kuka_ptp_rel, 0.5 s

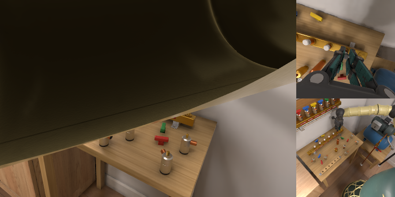R joints 102 28 74 93 95 75 -133, 816 -28 884, 12 3 -99, 28 -96 1, 14. Torso joints 561. Camera 283 -379 1131, 68 61 -40, 70 -71 9

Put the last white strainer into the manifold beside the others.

PTP_REL {A1 -0.93, A2 -0.28, A3 -0.61, A4 -0.35, A5 -0.76, A6 -1.00, A7 0.06}
GRIP(8.5)
